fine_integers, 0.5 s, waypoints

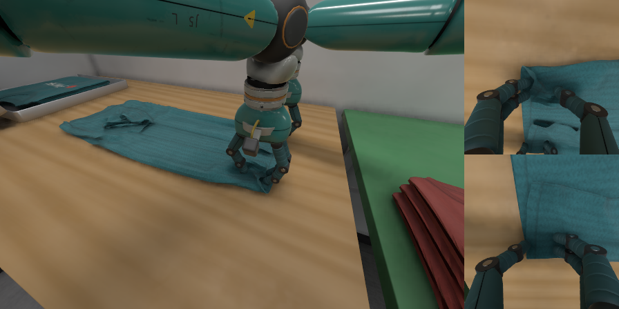R 514 -292 21, 0 -1 -100, 70 71 -1, 36, tips 0 -27 146, 12 26 147, -12 26 146. L 397 -171 23, 4 -4 -100, 70 72 0, 36, tips 0 27 146, 12 -26 147, -12 -26 147. Base. Head -22 38. Camera 188 -32 258, 73 -30 -61, -38 -93 0
51381,-29225,2146,11895,29071,-168,3579,0,-2705,14561,1152,2597,14655,-1151,2571,14624,39699,-17057,2336,11637,28588,-293,3554,0,2688,14565,1152,-2556,14666,-1151,-2596,14679,0,0,0,-3854,6616

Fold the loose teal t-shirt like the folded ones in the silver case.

51382,-29225,1696,11897,29071,-168,3761,0,-2690,14562,1151,2739,14744,-1151,2812,14764,39681,-17054,1776,11641,28588,-289,3753,0,2790,14550,1152,-2735,14709,-1152,-2606,14673,15,20,-2,-3847,6616
